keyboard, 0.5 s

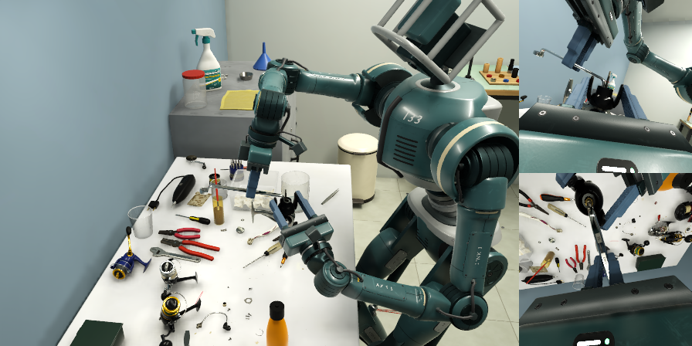R -32 571 937, -22 97 -6, -1 -7 -100, 11. L 48 600 933, -42 -43 80, 90 -9 43, 56. Base. Camera 1609, -1 49 87, 100 2 0

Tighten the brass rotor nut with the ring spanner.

R> a6 f1 s2 x11 L> x9
